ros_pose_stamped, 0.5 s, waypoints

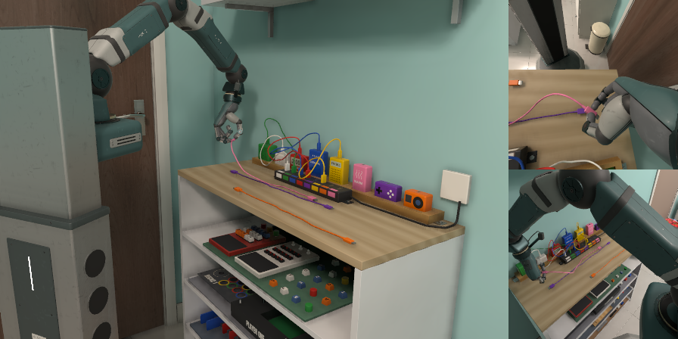R 555 -151 108, -7 -54 -84, -33 81 -49, 2, tips 18 34 106, 19 57 108, 7 45 63. Base. Camera -772 -816 376, 89 39 -24, 41 -91 1
pose: {position: {x: 0.5548, y: -0.1513, z: 0.1080}, orientation: {x: 0.150, y: -0.948, z: 0.271, w: 0.079}}
gripper: {position: 0.0021}
thumb: {thumb_x: 0.0182, thumb_y: 0.0340, thumb_z: 0.1061}
index: {index_x: 0.0188, index_y: 0.0574, index_z: 0.1078}
middle: {middle_x: 0.0066, middle_y: 0.0449, middle_z: 0.0627}
base: {forward: 0.0000, left: 0.0000, turn_left: 0.000}

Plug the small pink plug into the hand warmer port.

pose: {position: {x: 0.5248, y: -0.1854, z: 0.1186}, orientation: {x: -0.137, y: -0.939, z: 0.308, w: 0.070}}
gripper: {position: 0.0000}
thumb: {thumb_x: 0.0189, thumb_y: 0.0410, thumb_z: 0.1028}
index: {index_x: 0.0199, index_y: 0.0508, index_z: 0.1044}
middle: {middle_x: 0.0066, middle_y: 0.0449, middle_z: 0.0626}
base: {forward: -0.0001, left: 0.0000, turn_left: 0.000}
